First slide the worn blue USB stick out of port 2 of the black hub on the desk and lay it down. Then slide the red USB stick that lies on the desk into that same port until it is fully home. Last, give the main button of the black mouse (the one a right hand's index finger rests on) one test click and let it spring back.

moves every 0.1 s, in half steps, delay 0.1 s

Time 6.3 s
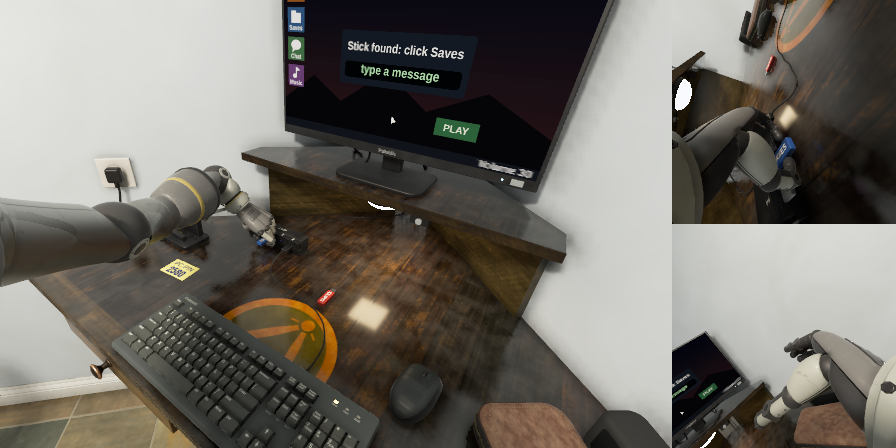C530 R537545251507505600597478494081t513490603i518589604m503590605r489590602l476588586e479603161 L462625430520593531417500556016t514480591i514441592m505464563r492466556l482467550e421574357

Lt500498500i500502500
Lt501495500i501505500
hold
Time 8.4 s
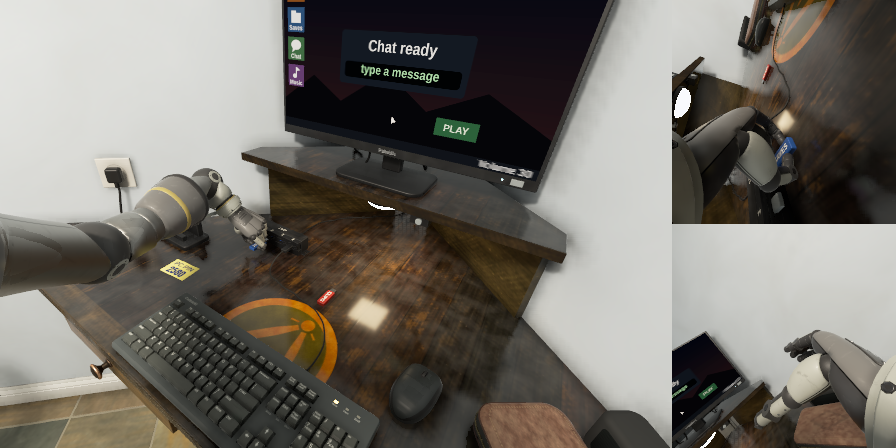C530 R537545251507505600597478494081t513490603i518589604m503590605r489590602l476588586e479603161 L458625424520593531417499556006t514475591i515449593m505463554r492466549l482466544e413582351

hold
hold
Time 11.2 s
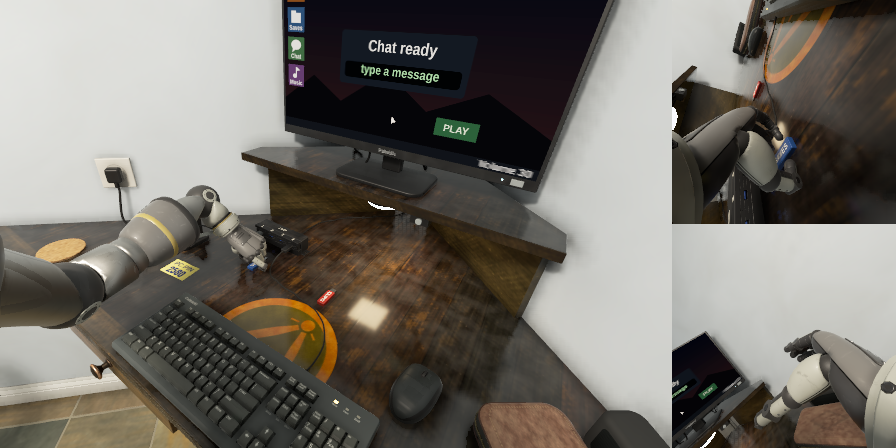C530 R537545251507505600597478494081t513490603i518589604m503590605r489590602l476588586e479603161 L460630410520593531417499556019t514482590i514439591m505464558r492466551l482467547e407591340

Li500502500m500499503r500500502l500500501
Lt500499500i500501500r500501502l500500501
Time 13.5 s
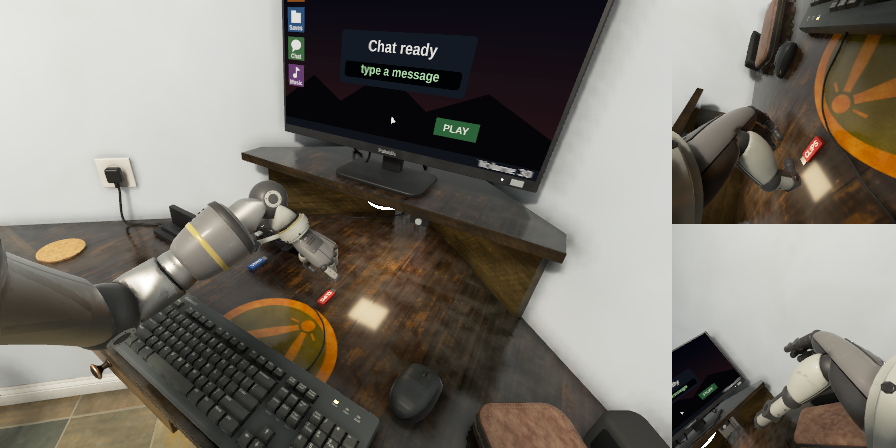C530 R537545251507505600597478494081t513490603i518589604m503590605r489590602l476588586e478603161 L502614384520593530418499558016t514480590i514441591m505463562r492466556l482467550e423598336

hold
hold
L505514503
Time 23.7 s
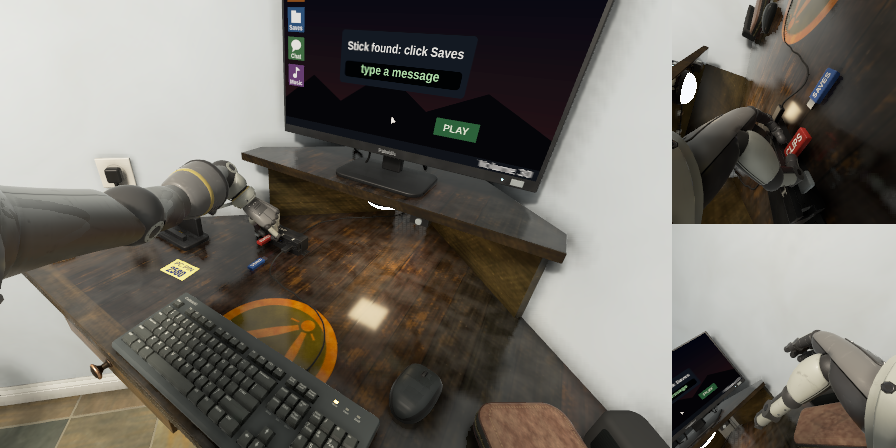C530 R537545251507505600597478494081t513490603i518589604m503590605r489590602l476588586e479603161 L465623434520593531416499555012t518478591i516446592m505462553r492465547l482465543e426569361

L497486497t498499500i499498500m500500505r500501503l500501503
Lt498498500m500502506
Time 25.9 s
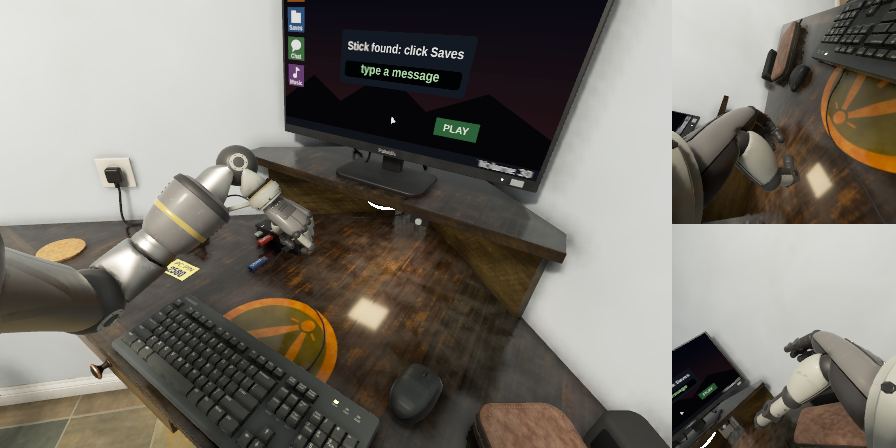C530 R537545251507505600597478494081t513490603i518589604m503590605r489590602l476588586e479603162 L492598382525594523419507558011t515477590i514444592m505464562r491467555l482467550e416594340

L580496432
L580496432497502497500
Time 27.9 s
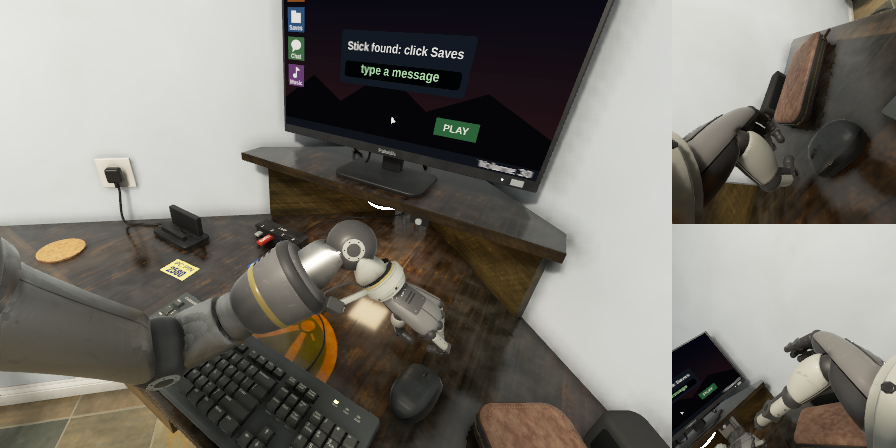C530 R537545251507505600597478494081t513490603i518589604m503590605r489590602l476588586e479603161 L542607336530595513422516561011t515477590i514444592m505464562r491467556l482467550e446603326

Lt539465490i503451501m498455543r498477541l497494524
Lt530454478i506449491m498417525r493434539l490466537
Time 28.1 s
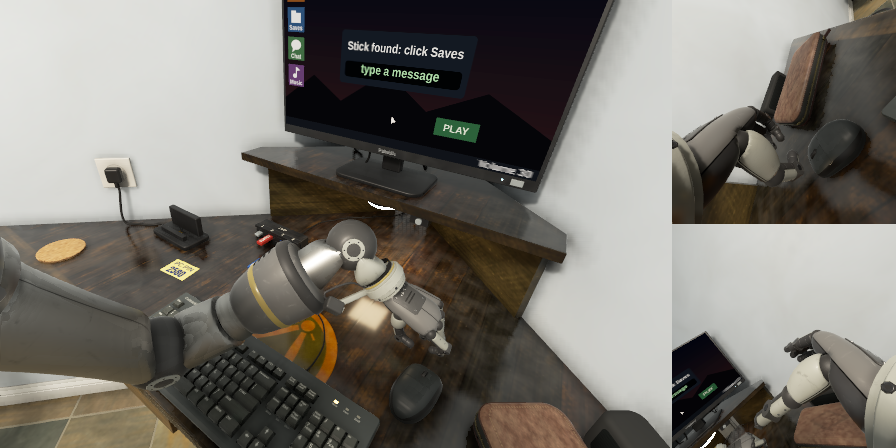C530 R537545251507505600597478494081t513490603i518589604m503590605r489590602l476588586e479603161 L542607336530595513422516561010t535467593i513427598m504461579r491467564l483468552e446603326

Lt506452470i507466486m500417496r494418513l481437522
Lt493467478i506486490r497437489l485439501
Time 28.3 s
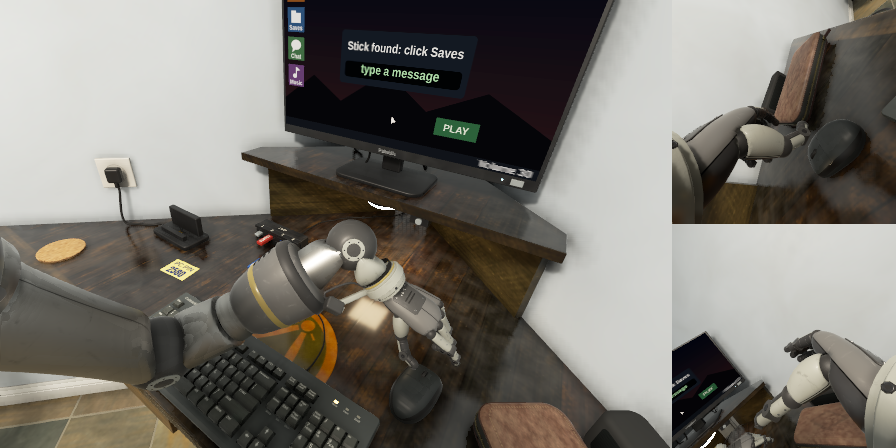C530 R537545251507505600597478494081t513490603i518589604m503590605r489590602l476588586e478603161 L542607336530595513422516561029t558438579i518391592m503403606r487427602l475452584e446603326

Lt489483489i503494494m501490492l493467491
Lt496500501i499506505m500507505r500492494l500492495
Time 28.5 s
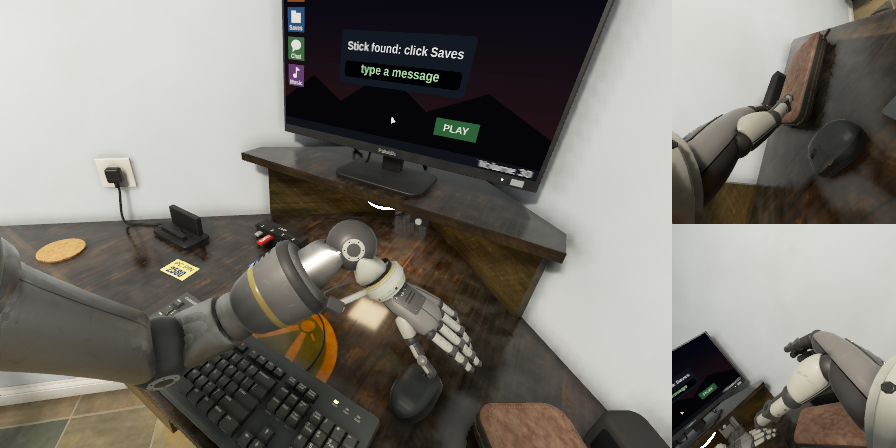C530 R537545251507505600597478494081t513490603i518589604m503590605r489590602l476588586e478603161 L542607336530595513422516561025t552416563i521384586m504373589r486386589l465406580e446603326

Lt497511508i493531520m499536516r500516510l500501501
Lt491524512i492558523m500572501r503556512l506532509
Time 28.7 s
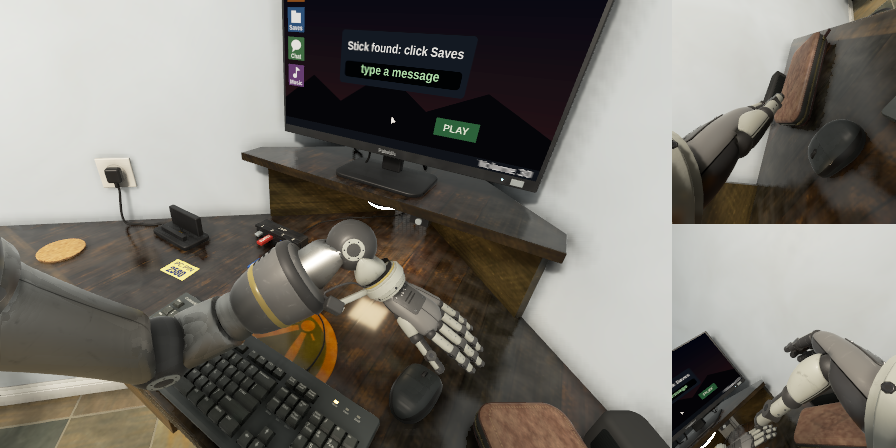C530 R537545251507505600597478494081t513490603i518589604m503590605r489590602l476588586e478603161 L542607336530595513422516561019t549415564i521386588m504381594r486383586l465404579e446603326

Lt481533508i496568512m501576471r506579485l514559493
Lt473538497i499545502m502550461r505562458l514556472
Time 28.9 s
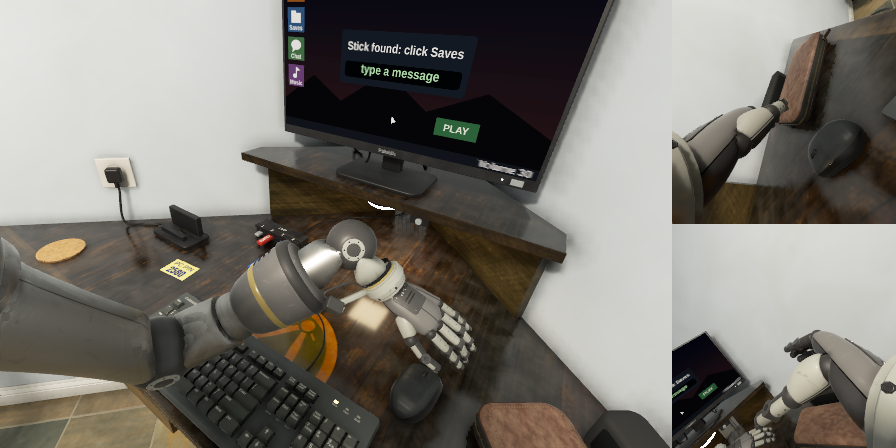C530 R537545251507505600597478494081t513490603i518589604m503590605r489590602l476588586e478603161 L542607336530595513422516561000t543429573i514423607m503432603r487420601l469422588e446603326

Lt479527494i501520498m501517472l506532465
Lt488515495i500503499l504508477
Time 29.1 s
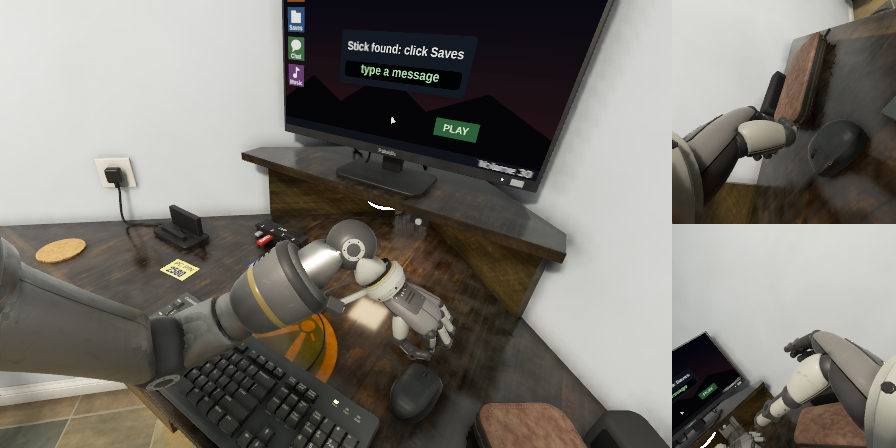C530 R537545251507505600597478494081t513490603i518589604m503590605r489590602l476588586e478603161 L542607336530595513422516561000t527452571i514454606m505462571r491465567l477465566e446603326

Lt495505499i500503499m500501495r500500494l503501491
L500502500t498501499i500504499m500500496r500500498l501500496
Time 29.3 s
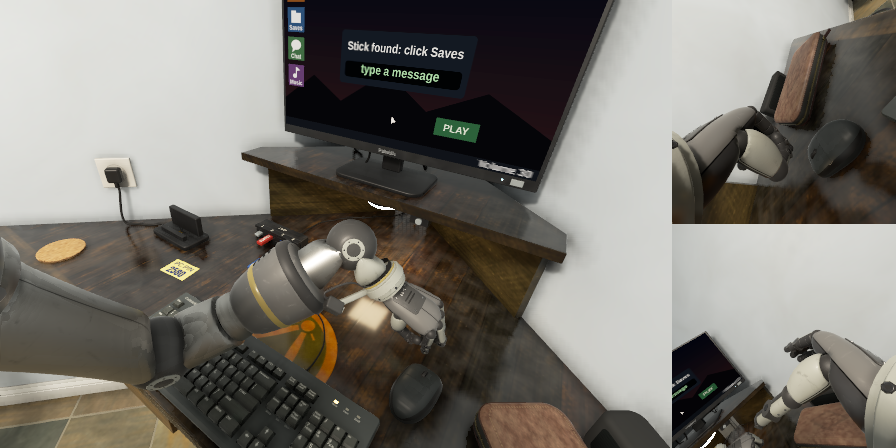C530 R537545251507505600597478494081t513490603i518589604m503590605r489590602l476588586e478603161 L542607336530595513422516561000t520461568i514456606m505463567r491466557l480468553e446603326

L500512500t499501499
L500526500t499501499
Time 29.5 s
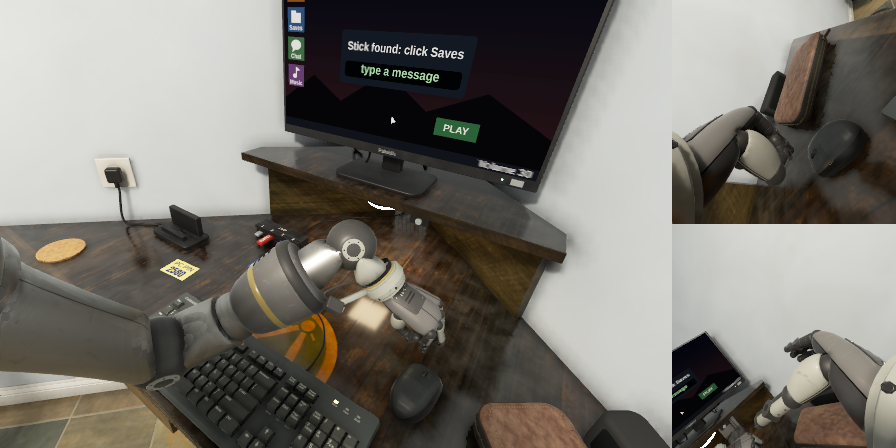C530 R537545251507505600597478494081t513490603i518589604m503590605r489590602l476588586e478603161 L542607336530595514422516561000t519462568i514459605m505463564r491466556l481468551e446603326

L500536500498498501500t499501500
L499542498
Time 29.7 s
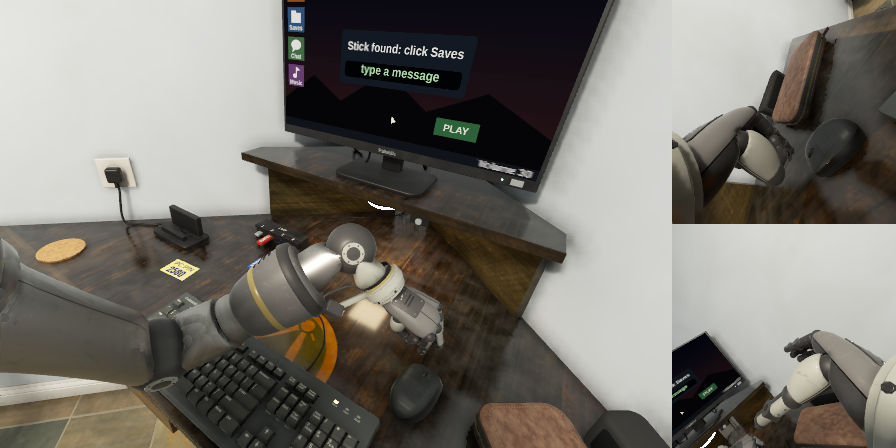C530 R537545251507505600597478494081t513490603i518589604m503590605r489590602l476588586e478603161 L542611336530595513422516561000t519462567i514459605m505463563r491466556l481468550e445603325

L499538498
L500532500e493510485
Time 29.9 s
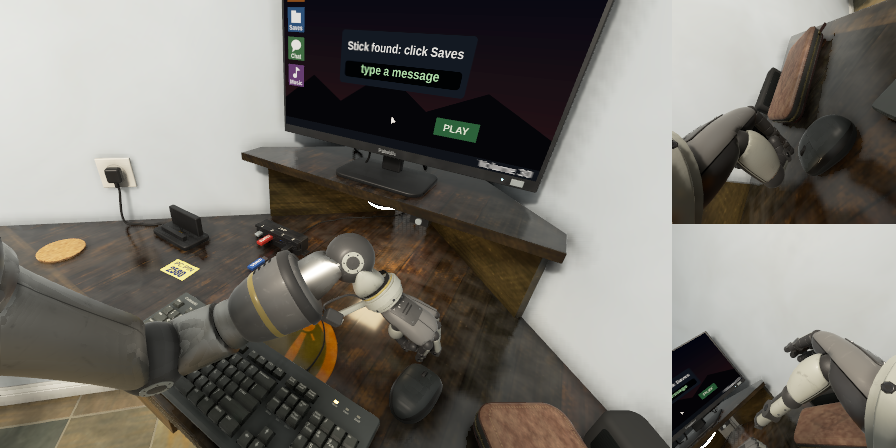C530 R537545251507505600597478494081t513490603i518589604m503590605r489590602l476588586e478603161 L542615336529595513422516560000t518463567i514459605m505463563r491466556l481468550e443604324

L500524500
L500518500
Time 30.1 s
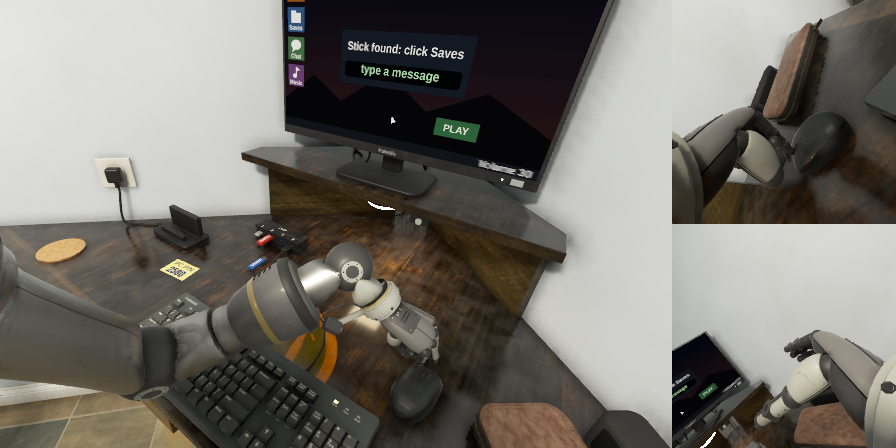C530 R537546251507505600597478494081t513490603i518589604m503590605r489590602l476588586e479603161 L542618336529595513422516560000t518463568i514459605m505463563r491466556l481468550e443605322

L500512500
L500510500
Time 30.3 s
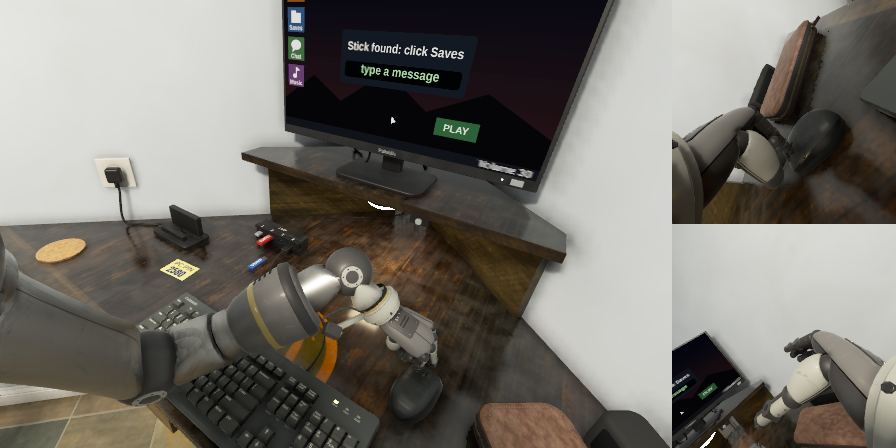C530 R537545251507505600597478494081t513490603i518589604m503590605r489590602l476588586e479603161 L542620336529595513422516560000t518463568i514459605m505463563r491466556l481468550e443605322

L500510500i500501500
L500510500500500500500
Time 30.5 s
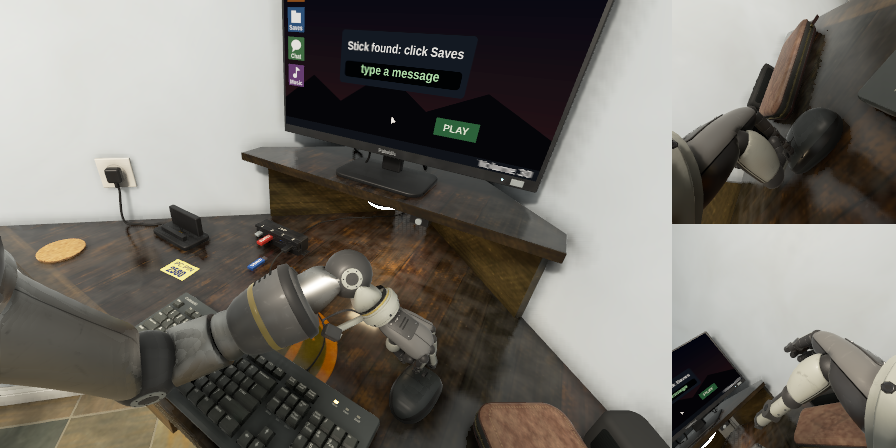C530 R537545251507505600597478494081t513490603i518589604m503590605r489590602l476588586e479603161 L542620336530595513422516560000t518463568i514459605m505463563r491466556l481468550e443605322

hold
hold
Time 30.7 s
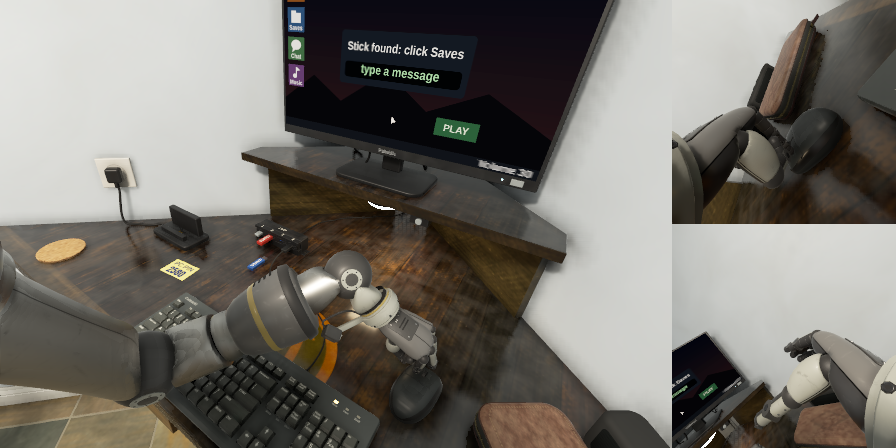C530 R537545251507505600597478494081t513490603i518589604m503590605r489590602l476588586e479603161 L542620336530594513422517560000t518463568i514459605m505463563r491466556l481468550e443606322

L498502501
L498494501
L498486501
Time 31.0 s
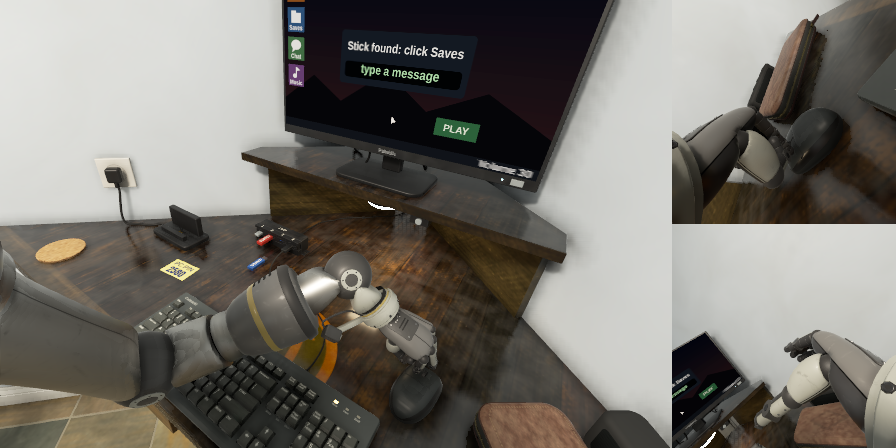C530 R537546251507505600598479494081t513490603i518589604m503590605r489590602l476588586e479603161 L542620336530595513422516560000t518463568i514459605m505463563r491466556l481468550e443606322

L500478500
L500482500
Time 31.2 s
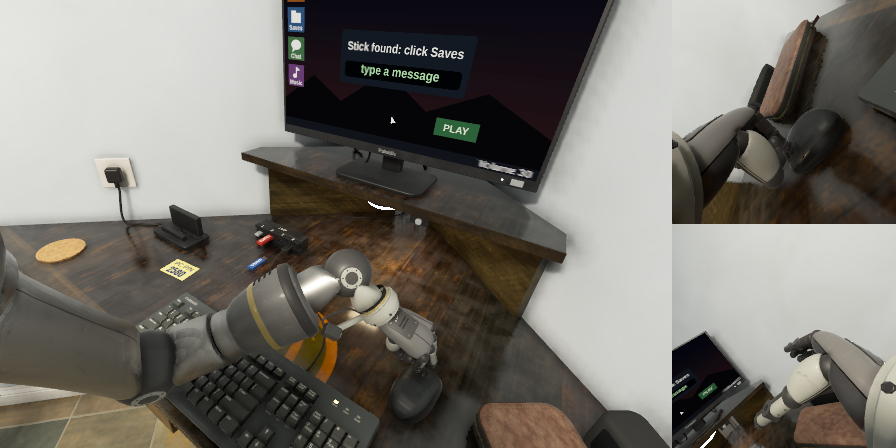C530 R537546251507505600597479494081t513490603i518589604m503590605r489590602l476588586e479603161 L542619336530595513422516560000t518463568i514460605m505463563r491466556l481468550e443605323

hold
hold
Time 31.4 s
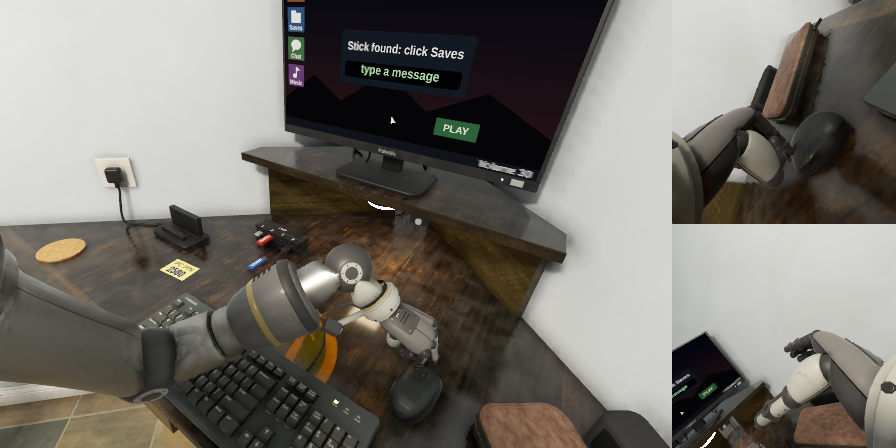C530 R537545251507505600597478494081t513490603i518589604m503590605r489590602l476588586e479603161 L542617336530595513422516560000t518463568i514460605m505463563r491466556l481468550e443605323

hold
L500480500
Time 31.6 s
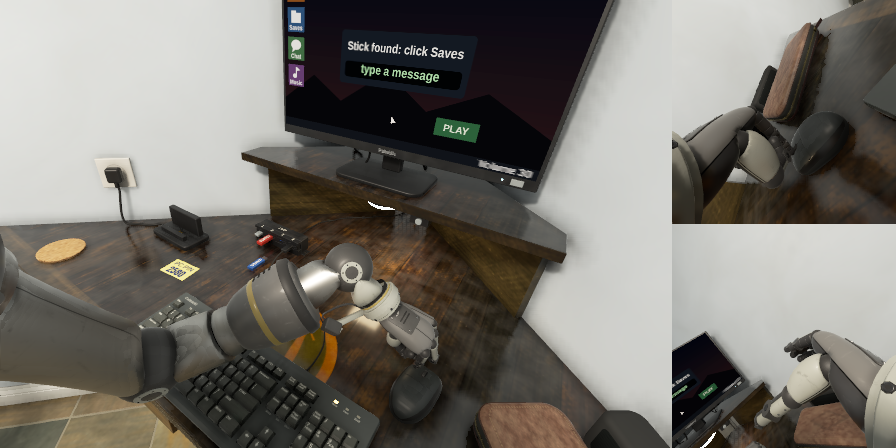C530 R537545251507505600597478494081t513490603i518589604m503590605r489590602l476588586e479603161 L542617336530595513422516560000t518463568i514460605m505463563r491466556l481468550e443605323

L498460499
L488444495
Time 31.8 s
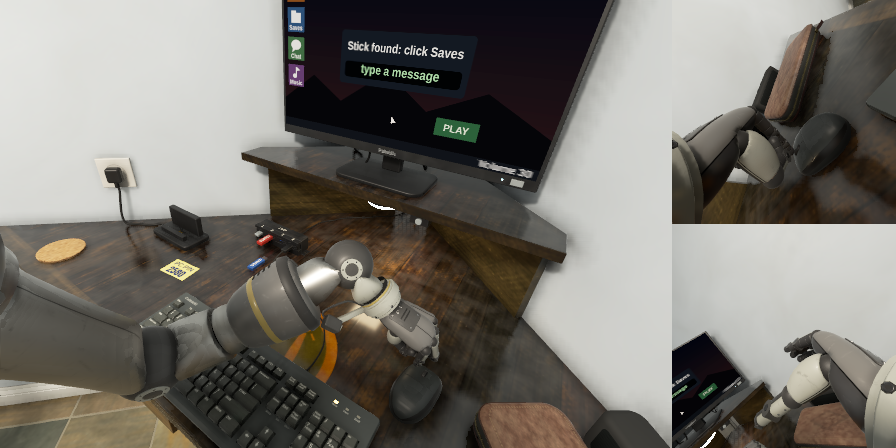C530 R537545251507505600597478494081t513490603i518589604m503590605r489590602l476588586e479603162 L542613336530595513422516560000t518463568i514460605m505463563r491466556l481468550e444604324

L476438491e499494509
L464436486e492498507
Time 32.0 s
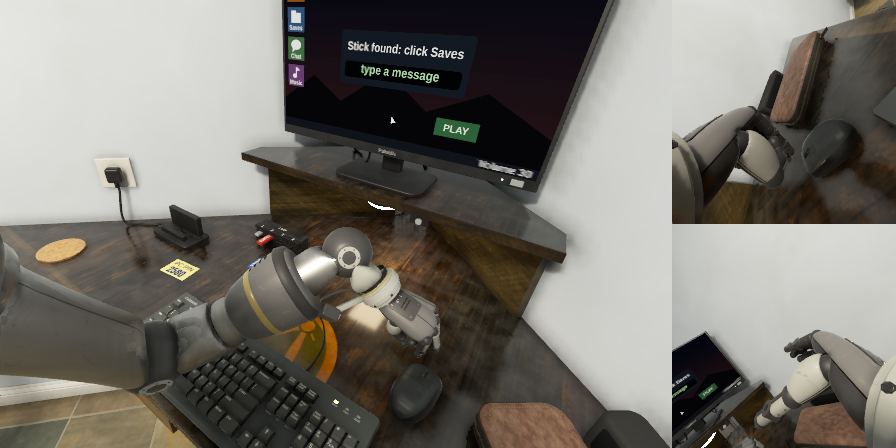C530 R537545251507505600597478494081t513490603i518589604m503590605r489590602l476588586e479603161 L539606335530595513422516560000t518463568i514460605m505463563r491466556l481468550e444603325

L457442482e485498507
L459454481e483500507
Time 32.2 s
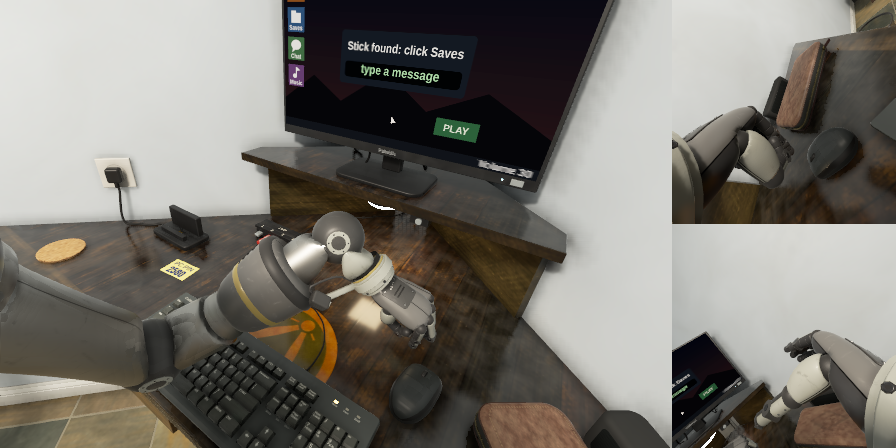C530 R537545251507505600597478494081t513490603i518589604m503590605r489590602l476588586e479603161 L535600333530595513422516560000t518463568i514460605m505463563r491466556l481468550e442603326

L464462484e487500506
L473474487
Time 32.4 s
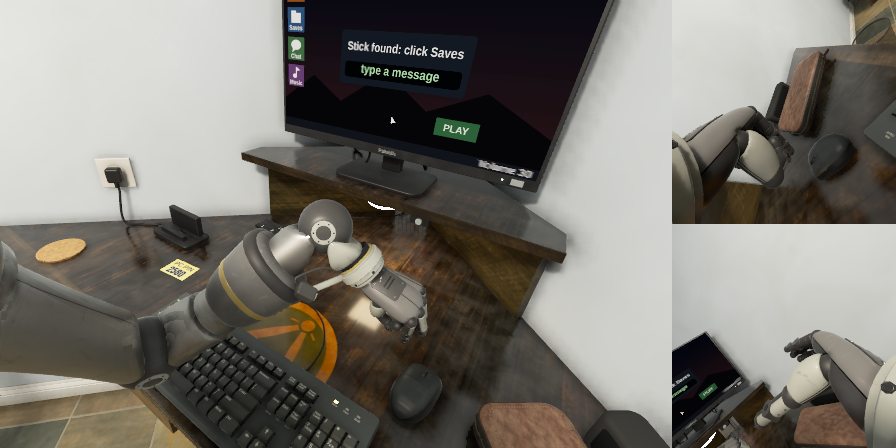C530 R537546251507505600597478494081t513490603i518589604m503590605r489590602l476588586e479603161 L531595331530595513422516560000t518463568i514460605m505463563r491466556l481468550e441603326

L481482491
hold
